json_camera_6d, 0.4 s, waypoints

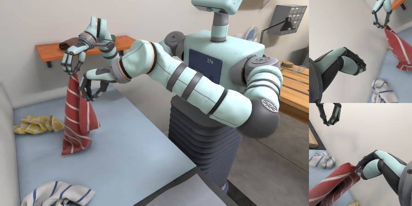R -293 -110 667, -23 95 22, -46 9 -88, 0, tips 14 35 102, 18 48 104, 4 49 104. L -179 -17 526, -41 76 50, 91 37 17, 0, tips 12 -36 104, 18 -44 105, 4 -44 105. Base. Camera 1414, 3 -84 -53
{"right": {"position": [-0.293, -0.110, 0.667], "rotation": [0.858, 0.301, -0.417, -0.462, 0.095, -0.882], "gripper": 0.000, "thumb": [0.014, 0.035, 0.102], "index": [0.018, 0.048, 0.104], "middle": [0.004, 0.049, 0.104]}, "left": {"position": [-0.179, -0.017, 0.526], "rotation": [0.059, -0.527, 0.848, 0.912, 0.375, 0.169], "gripper": 0.000, "thumb": [0.012, -0.036, 0.104], "index": [0.018, -0.044, 0.105], "middle": [0.004, -0.044, 0.105]}, "base": [0.000, 0.000, 0.000]}

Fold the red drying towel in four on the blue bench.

{"right": {"position": [-0.293, -0.111, 0.667], "rotation": [0.857, 0.302, -0.417, -0.462, 0.093, -0.882], "gripper": 0.000, "thumb": [0.014, 0.038, 0.101], "index": [0.018, 0.045, 0.103], "middle": [0.004, 0.048, 0.104]}, "left": {"position": [-0.179, -0.016, 0.526], "rotation": [0.060, -0.527, 0.848, 0.911, 0.376, 0.169], "gripper": 0.000, "thumb": [0.013, -0.036, 0.103], "index": [0.017, -0.042, 0.104], "middle": [0.004, -0.044, 0.105]}, "base": [0.000, 0.000, 0.000]}
